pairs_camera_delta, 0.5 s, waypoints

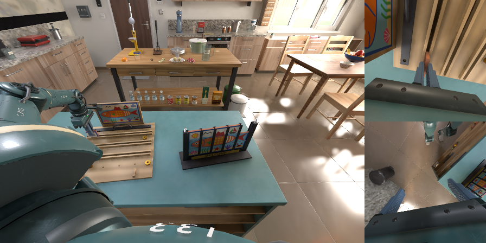R 362 114 122, 0 76 64, -83 -36 43, 110. L -479 53 755, -1 77 64, 11 64 -76, 8. Base. Head 34 40. Camera 584, 0 -76 -64

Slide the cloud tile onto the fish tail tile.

R: position x=+0 y=+0 z=+0 | L: position x=+0 y=-13 z=-11 grip=-8 | base forward=+0 left=+0 turn_left=+0.0 | head pan=-0.1 tilt=+0.0
